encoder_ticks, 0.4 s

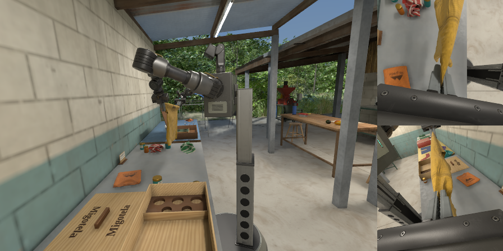R joints 108 62 -124 92 -17 68 -120, 507 -294 474, -15 93 -34, 99 16 -1, 4. L joints 120 44 -107 129 -49 16 102, 441 137 481, 8 -49 -87, -99 -15 0, 3. Torso joints 926. Base. Camera -154 1276 602, 33 -92 -19, -94 -33 -5
3277,2754,640,3094,1851,2817,681,4,3415,2544,832,3513,1493,2225,3209,3,926,0,0,2048

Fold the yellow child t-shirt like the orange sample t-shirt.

3279,2755,638,3094,1850,2817,678,0,3415,2544,832,3513,1494,2224,3208,0,926,0,0,1902
